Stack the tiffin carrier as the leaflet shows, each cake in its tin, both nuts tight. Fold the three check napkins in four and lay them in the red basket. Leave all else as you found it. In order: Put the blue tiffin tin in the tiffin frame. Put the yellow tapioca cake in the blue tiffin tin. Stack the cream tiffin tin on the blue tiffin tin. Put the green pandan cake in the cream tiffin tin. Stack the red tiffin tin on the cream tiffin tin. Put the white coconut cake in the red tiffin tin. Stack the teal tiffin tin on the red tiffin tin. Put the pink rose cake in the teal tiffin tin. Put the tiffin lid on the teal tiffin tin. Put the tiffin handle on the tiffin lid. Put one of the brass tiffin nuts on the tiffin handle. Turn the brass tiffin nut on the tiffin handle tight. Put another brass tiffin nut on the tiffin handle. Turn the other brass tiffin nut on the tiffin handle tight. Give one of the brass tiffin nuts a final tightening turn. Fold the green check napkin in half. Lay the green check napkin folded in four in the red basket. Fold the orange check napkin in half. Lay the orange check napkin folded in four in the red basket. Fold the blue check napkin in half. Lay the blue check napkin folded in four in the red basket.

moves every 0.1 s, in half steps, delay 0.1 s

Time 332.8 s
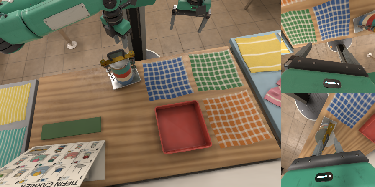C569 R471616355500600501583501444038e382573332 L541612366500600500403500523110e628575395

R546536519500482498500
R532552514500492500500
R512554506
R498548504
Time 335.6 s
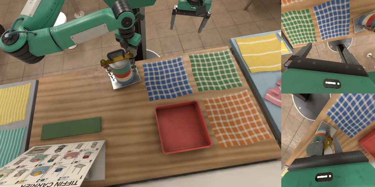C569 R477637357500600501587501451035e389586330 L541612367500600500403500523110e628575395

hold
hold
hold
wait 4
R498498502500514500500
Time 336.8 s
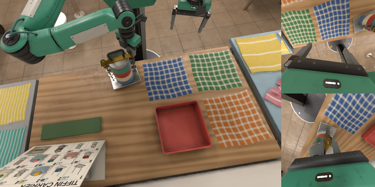C569 R478637357500600500571500429026e390587330 L541612366500600500403500523110e628575395

R498498502500540500500
R498498502500540500500
R498498502500538500500
R498498502500538500500
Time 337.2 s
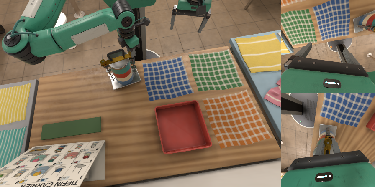C569 R478637357500600500549500413026e389588330 L541612367500600500403500523110e628575395

R498498502500538500500
R498498502500530500500
R498498502500520500500
R498498502500516500500
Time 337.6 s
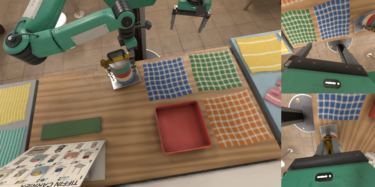C569 R478637357500600500534500406026e389589331 L541612367500600500403500523110e628575395

R498498502500514500500
R498498502500514500500
R498498502500516500500
R498498502500526500500
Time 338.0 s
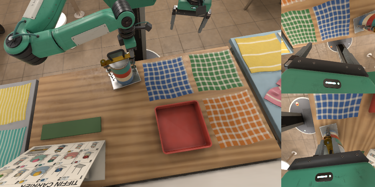C569 R478637357500600500524500403026e389589331 L541612366500600500403500523110e628575395

R498498502500534500500
R498498502500538500500e498498500
R498498502500540500500
R498498502500540500500
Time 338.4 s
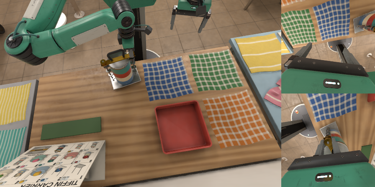C569 R478637357500600500499500400026e389589331 L541612366500600500403500523110e628575395

R498498502500538500500
R498498502500530500500
R498498502500522500500
R498498502500516500500
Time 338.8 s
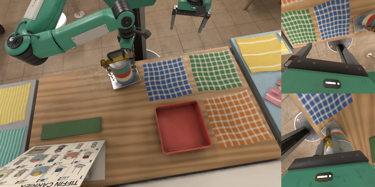C569 R478637357500600500479500402026e389590331 L541612366500600500403500523110e628575395

R498498502500514500500
R498498502500514500500
R498498502500514500500
R498498502500514500500
